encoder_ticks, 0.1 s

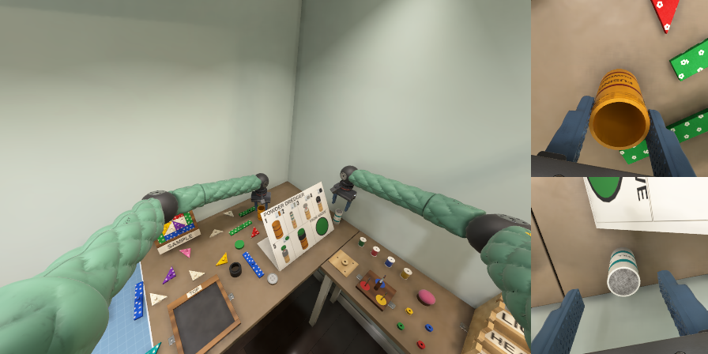R joints 71 39 -83 70 78 -79 78, 943 -338 954, 0 0 -100, 73 68 0, 69. L joints 69 22 -88 64 74 -76 43, 942 112 882, 0 0 -100, 0 100 0, 47. Torso joints 865. Base. Camera 159 6 1643, 83 8 -55, 10 -100 0
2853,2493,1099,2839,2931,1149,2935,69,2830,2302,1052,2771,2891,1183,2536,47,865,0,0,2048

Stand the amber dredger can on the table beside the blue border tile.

2853,2493,1099,2840,2931,1149,2935,69,2846,2321,1064,2815,2894,1155,2554,41,865,0,0,2048
